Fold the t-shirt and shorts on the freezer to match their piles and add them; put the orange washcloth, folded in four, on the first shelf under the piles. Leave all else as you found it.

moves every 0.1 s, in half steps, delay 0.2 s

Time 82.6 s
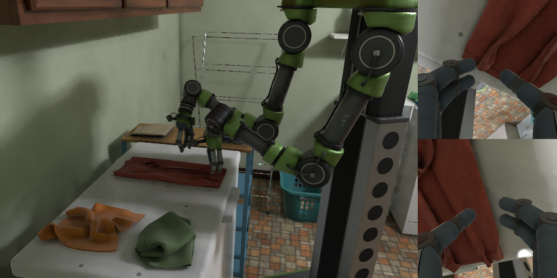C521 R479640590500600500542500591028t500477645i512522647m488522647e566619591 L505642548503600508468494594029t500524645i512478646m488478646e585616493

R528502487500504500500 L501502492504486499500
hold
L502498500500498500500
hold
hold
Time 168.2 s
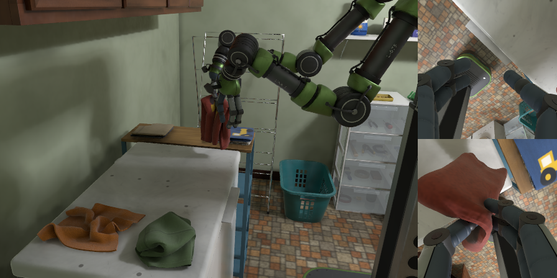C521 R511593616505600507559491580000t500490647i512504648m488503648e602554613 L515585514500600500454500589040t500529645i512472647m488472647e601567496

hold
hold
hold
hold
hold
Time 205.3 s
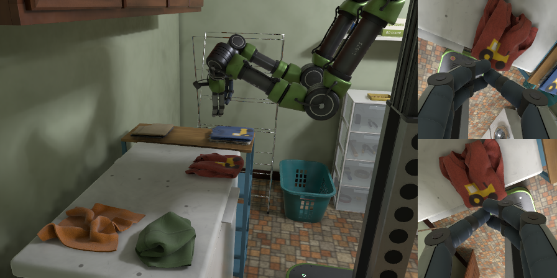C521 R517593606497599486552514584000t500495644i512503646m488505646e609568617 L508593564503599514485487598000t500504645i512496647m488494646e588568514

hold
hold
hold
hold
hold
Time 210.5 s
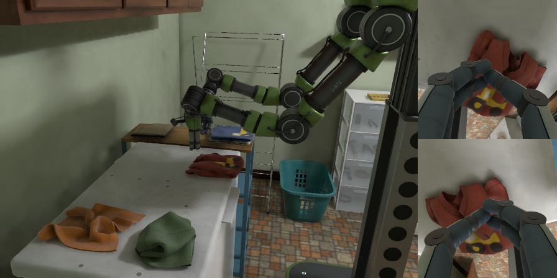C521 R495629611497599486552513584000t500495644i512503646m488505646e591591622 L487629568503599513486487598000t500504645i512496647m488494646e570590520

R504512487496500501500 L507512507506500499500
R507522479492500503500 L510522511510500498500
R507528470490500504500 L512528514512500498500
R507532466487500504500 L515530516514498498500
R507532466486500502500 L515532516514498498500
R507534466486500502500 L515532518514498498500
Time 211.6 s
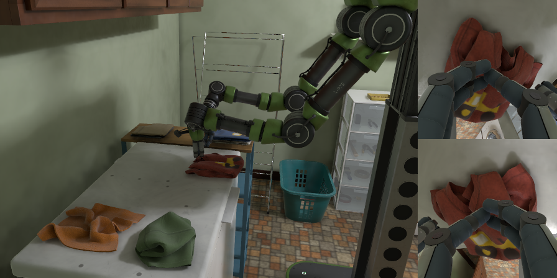C521 R497642600494596471551528581000t500495644i512503646m488505646e596594620 L491642575506595529484472595000t500504645i512496647m488494646e574593519

R502538498 L502538500
R502528500 L502530500
R502516500t500503499i500495499m500498499 L502516500500500502500t500496499
Rt500508497i500491497m500494498 Lt500492497i500506497m500505498
Rt500511495i500489495m500492496 Lt500488495i500509496m500508497
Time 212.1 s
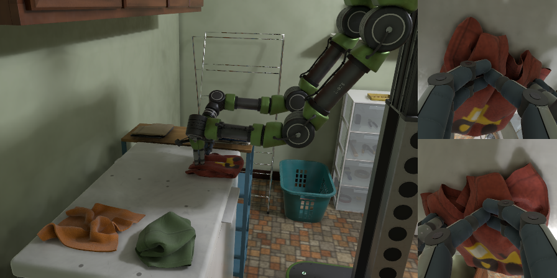C521 R497649599494595470551529581000t500495644i512503646m488505646e596594620 L491649575506595530484471594000t500504645i512496647m488494646e574593519

Lt500488494i500510495m500509496
Ri500490495
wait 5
R503500504 L502500498
R503502508 L499502494
R504504512 L498504488
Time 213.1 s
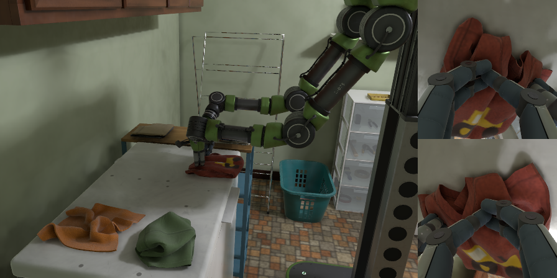C521 R497650599494595470551529581000t500497644i512501646m488503645e596594620 L491650575506595530484471594000t500501644i512496646m488495646e574593519

R503504516 L498504486
R503506518 L497506484
R503506520498500500500 L497506484
R505506517 L497506482500502500500
R503506518 L497506484
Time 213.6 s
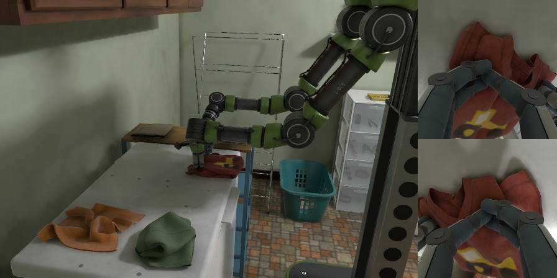C521 R497651602494595470551529581000t500497644i512501646m488503645e596594621 L490651573506595531484471594000t500501644i512496646m488495646e573593518

R503504516 L498506486
R502504512 L498504488
hold
hold
hold
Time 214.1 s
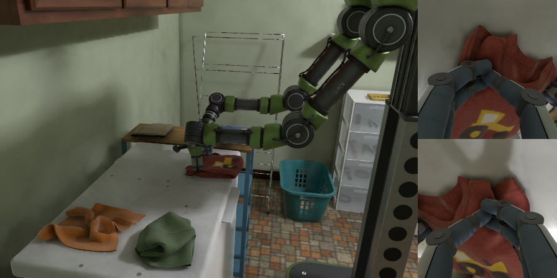C521 R497653605494595470551529581000t500497644i512501646m488503645e595594622 L489653570506595531485471594000t500501644i512496646m488496646e572592517

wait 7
R502498502
hold
hold
hold
R502488500 L504488497
R504476501500502498500 L504476497
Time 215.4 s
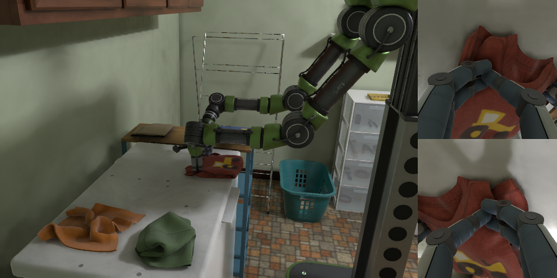C521 R497653606494595470551529581000t500497644i512501646m488503645e595594622 L489653570506595530485471594000t500501644i512496646m488496646e572592517

R505460503 L503460493
R506450509 L502452489
R506450525 L498452478
R508458539 L494458464
R510466551i500493496 L493464457
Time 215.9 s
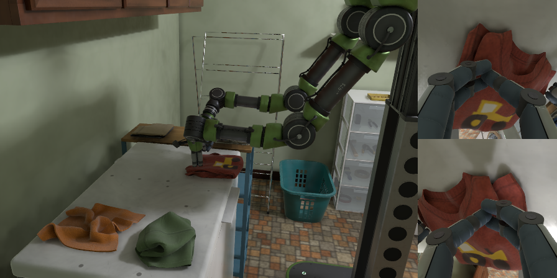C521 R498644608494595470552529580000t500497644i512501646m488503645e596594623 L489644567506595530485471594000t500501644i512496646m488496646e574593516

R511468553 L492466453t500496497i500506497m500504498
R511468553 L492468453
R510468551t500507497i500494497m500496498 L492468453t500498499i500503499m500502499
R509472545t500501500i500499499m500501500 L494474461t500499500i500502500m500501500
R508478535t500499500i500500499m500501501 L495478470t500499500i500501500m500501500
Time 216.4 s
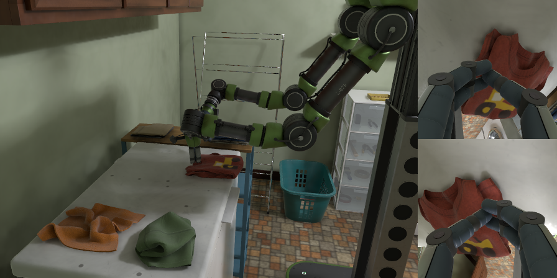C521 R500638619494595469552529580000t500497644i512502646m488503645e596594627 L487638558506595531485471594000t500503644i512496646m488496646e573593513

R505486521 L497486484t500499499m500501500
Ri500499499 Lt500500499i500501499m500501500
Ri500499500 L502498498
Lt500498499i500502499
hold
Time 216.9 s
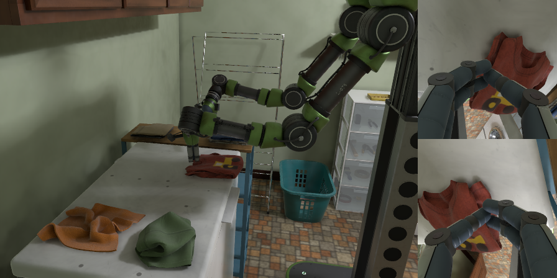C521 R500635623494595469552529580000t500495644i512503646m488505646e596593629 L486635554506595530485471594000t500504644i512496646m488495646e572593511

Lt500498500
R503502495502496502500t500492501i500508501m500508501 L503502504498502500500t500505501i500495500m500494500
R502504489505490503500t500479502i500521501m500520501 L503504508496508503500t500518502i500485501m500484501
R501508484509484503500t500469502i500533501m500525501 L504508513493514505500t500523501i500480500m500478500
R501512480511480502500t500473501i500527500m500526500 L505512515491520508500t500523500i500478500m500479500
R501514480511478504500t500483499i500518499m500518499 L505514519491522508500i500484500
R503516479511476504500m500511499 L505514519491522508500
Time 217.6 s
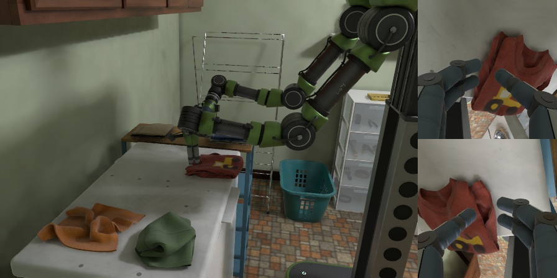C521 R500637621495596473545526585044t500468647i512530648m488527647e595592628 L487637556506596527492474596030t500525646i512479647m488476647e571592513

R500514478511476504500 L505514519491522508500
R500514478513476504500 L505514519491522508500
R500516478513478504500 L505514521491522508500
R500516478511480504500 L505514519493520507500
R501516480 L507516517495514505500
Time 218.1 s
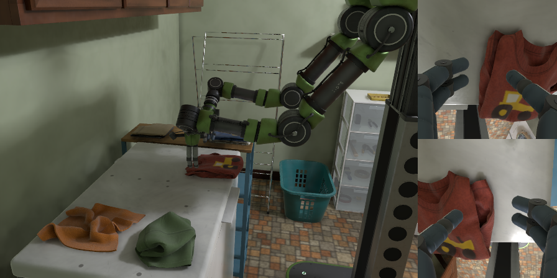C521 R500641616496598482527519594060t500461645i512538647m488538646e592591625 L487641561504598518512481598046t500532645i512469647m488469646e568590516

R501518482 L507518515
R499518484500498500500 L506520513
R500520486 L504518513
R498516488 L504516512
R500512490 L504512510
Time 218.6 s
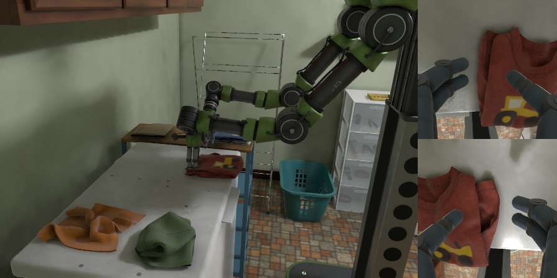C521 R500645613496599483523517596060t500461645i512538647m488538646e591591624 L488645564504599517516483597046t500532645i512469647m488469646e568589518

R501506494 L503506506
hold
hold
hold
hold
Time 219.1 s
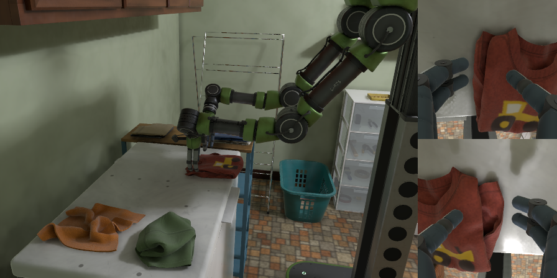C521 R499647612496598483523517596060t500461645i512538647m488538646e591591623 L488647565504599517516483597046t500532645i512469647m488469646e568589519

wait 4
R502502498 L504504499
R502508498 L502510500
R502518500 L502518500
R502524500 L502522500
R502528500 L502526500
R502528500 L502528500
R502522500 L502524500
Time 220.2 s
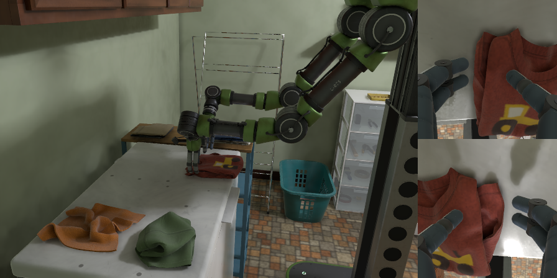C521 R499650612496598483523517596060t500461645i512538647m488538646e591591623 L488650565504599517516483597046t500532645i512469647m488469646e567589519

R502516500 L502518500
R502508500
L502502500
hold
hold
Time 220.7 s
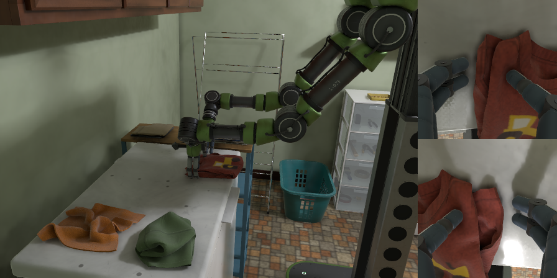C521 R499654612496598483523517596060t500461645i512538647m488538646e590590623 L488655565504599517516483597046t500532645i512469647m488469646e567588519

R502500500
R502502500 L502500500
R502504500 L502502500
hold
R502504498
hold
L502500500
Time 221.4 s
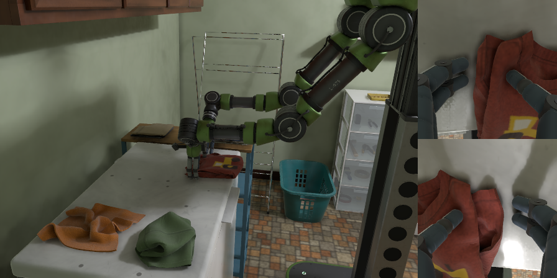C521 R499655612496598483523517596060t500461645i512538646m488538646e590590623 L488655565504599517516483597046t500532645i512469647m488469646e567588519

L502502500
hold
hold
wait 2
Rm500500501 L502500500
Ri500500501
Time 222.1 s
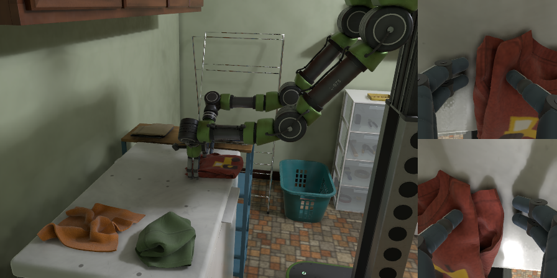C521 R499655612496599484523517596060t500461645i512538647m488538647e590590623 L488655565503599517516483597045t500532645i512469646m488469646e566588519

Li500499500
hold
hold
Rm500499500
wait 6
Rt500502500i500498500m500498500 Lt500498500i500501500m500501500
Rt500505500i500495500m500495500 L502500502t500495500i500504500m500505500
R501504494m500495500 L503500504i500505500
R501502492t500505500i500495500m500495500 L503500508t500495500m500505500
R502502489t500505500i500495500m500495500 L503500508t500495500i500505500m500504500
R502502489t500505500i500495500m500495500 L503500508t500495500i500505500m500504500
R502500489t500505500i500495500m500495500 L503500508t500495500m500504500
R501500492t500505500i500495500m500495500 L503500508t500495500i500504500m500504500
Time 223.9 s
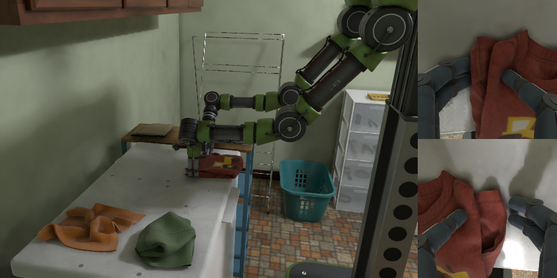C521 R499655611496599484523517596048t500467645i512533647m488532647e590590623 L488656566504599517516483597033t500526645i512475646m488475646e567588520

R501502492t500505500i500495500m500495500 L503500508t500495500i500504500m500504500
R501502492t500505500i500495500m500495500 L505500507t500495500i500504500m500504500
R501500492t500505500i500495500m500495500 L505500507t500495500i500504500m500504500
R501500492t500505500i500495500m500495500 L505500507t500495500i500504500m500504500
R501500492t500505500i500495500m500495500 L503500508t500495500i500504500m500505500
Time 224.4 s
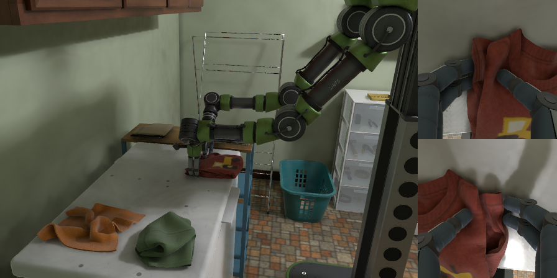C521 R499656609496599483523517596034t500474645i512526646m488525647e590590622 L489656568504599517516483597021t500519646i512481646m488481646e567588520

R500502490t500505500i500495500m500495500 L503502508t500495500i500504500m500505500
R500500490t500505500i500495500m500495500 L503502508t500495500i500504500m500505500
R500500490t500505500i500496500m500495500 L505502507t500495500i500505500m500505500
R499502492t500505500i500496500m500495500 L505502507t500495500i500505500m500505500
R499502492t500505500i500495500m500495500 Lt500495500i500505500m500506500
